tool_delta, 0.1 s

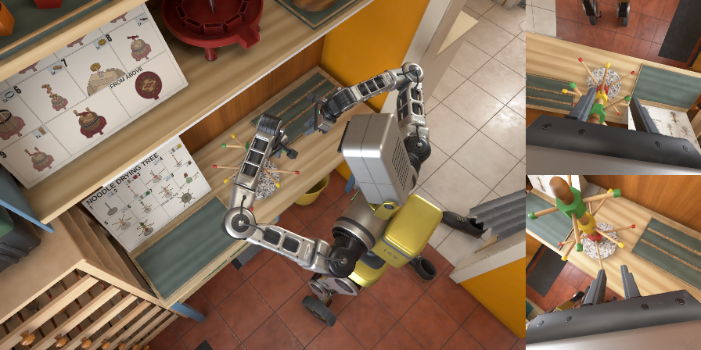R 141 1153 757, -50 86 5, 10 0 100, 26. L 1 1094 591, 0 100 0, -76 0 -65, 60. Base. Camera 1471, -2 90 44, 100 2 0

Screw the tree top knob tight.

R500500500500500500500 L503500500500501500500 B500500500
